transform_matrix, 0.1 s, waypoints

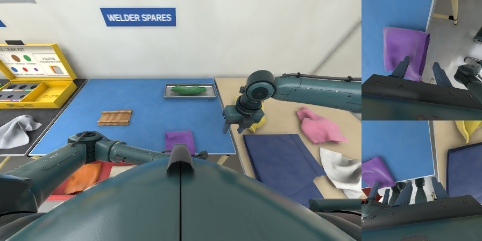R 370 -205 937, 0 0 -100, 3 -100 0, 50. L 316 1 812, 49 -1 -87, -87 0 -49, 60. Base. Head 0 52. Camera 105 0 1335, 62 0 -78, 0 -100 0
right matrix: 0.999 0.032 0.004 0.370 0.032 -0.999 0.000 -0.205 0.004 0.000 -1.000 0.937; gripper: 0.050
left matrix: -0.002 -0.872 0.489 0.316 -1.000 -0.002 -0.007 0.001 0.007 -0.489 -0.872 0.812; gripper: 0.060
base: 0.000 0.000 0.000
head: -0.001 0.902

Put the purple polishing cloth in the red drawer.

right matrix: 0.999 0.032 0.004 0.369 0.032 -0.999 0.000 -0.205 0.004 0.000 -1.000 0.937
left matrix: -0.002 -0.864 0.504 0.314 -1.000 -0.002 -0.007 0.000 0.007 -0.504 -0.863 0.808; gripper: 0.057
head: 0.008 0.898
